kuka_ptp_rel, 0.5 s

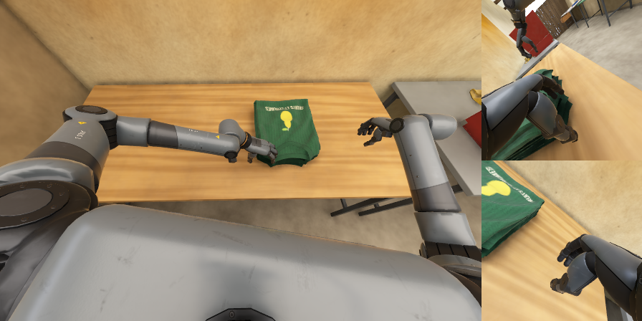R joints 9 46 -2 93 48 -62 -1, 589 -442 141, 0 1 -100, 99 13 0, 38, tips 17 19 124, 26 74 124, 6 74 124, -15 74 121. L joints 54 48 -87 109 63 -23 -6, 456 -28 69, 3 -14 -99, -17 98 -14, 81, tips 17 2 123, 28 -95 125, 6 -96 125, -17 -95 121. Torso joints 755. Base. Head 9 62. Camera 113 10 691, 46 7 -88, 16 -99 0

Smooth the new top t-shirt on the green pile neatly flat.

R: PTP_REL {A1 -0.10, A2 0.02, A3 0.07, A4 0.07, A5 0.05, A6 0.02, A7 -0.03}
L: PTP_REL {A1 0.27, A2 0.73, A3 0.55, A4 1.33, A5 -0.41, A6 -0.76, A7 0.82}
L: GRIP(78.0)
L: SET_middle({middle_x 0.0, middle_y 1.1, middle_z -0.4})
